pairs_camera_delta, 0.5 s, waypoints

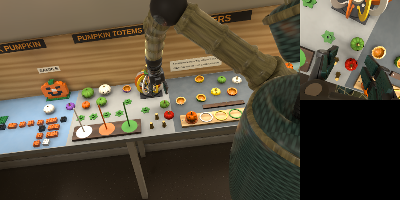R 50 -49 1400, 14 68 72, 97 -24 4, 64. Base. Camera 1054, -12 -73 -67

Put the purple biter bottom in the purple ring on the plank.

position x=-167 y=-82 z=+68 rotation rx=+5.1 ry=+12.4 rz=+13.7 grip=+13 | base forward=+0 left=+0 turn_left=+0.0
